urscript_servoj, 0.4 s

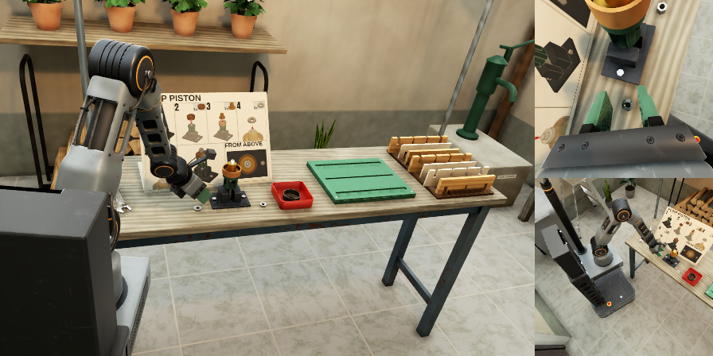R joints 16 28 127 -115 23 -36, 476 -192 57, 41 -49 -77, -77 -64 0, 41. Torso joints 467. Base. Camera -586 -261 778, 85 -10 -52, -4 -99 12
servoj([0.2868, 0.4860, 2.2228, -2.0072, 0.4033, -0.6300])
rq_move(144)
set_torso([0.467])
set_base([0.000, 0.000, 0.0000])

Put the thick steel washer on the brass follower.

servoj([0.2840, 0.5094, 2.2207, -2.0487, 0.4128, -0.5814])
